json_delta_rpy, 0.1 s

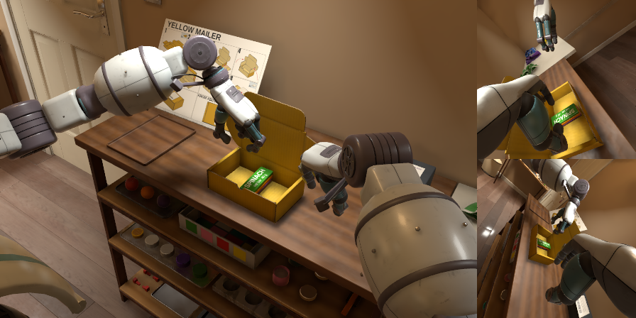R 722 -250 1031, 34 -1 -94, 44 88 15, 62, tips 21 17 154, 30 99 155, 6 99 155. L 817 36 977, 7 1 -100, -6 100 0, 30, tips 24 -23 134, 25 -93 135, 9 -54 92. Base. Camera 56 -507 1624, 66 47 -59, 59 -81 1

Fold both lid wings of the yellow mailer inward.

{"left": {"position": {"x": -5.9, "y": 17.1, "z": 10.8}}}
